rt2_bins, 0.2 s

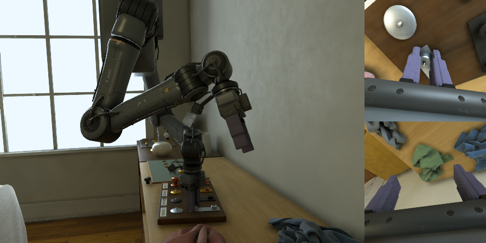R 285 -480 327, 21 -39 -90, 42 86 -27, 94. L 209 -118 42, 0 0 -100, 71 71 0, 20. Base. Camera 77 -1115 448, 10 99 -9, 99 -10 -3

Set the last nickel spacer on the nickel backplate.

0 128 128 128 128 128 128 0 128 128 128 128 128 128 162 128 128 128
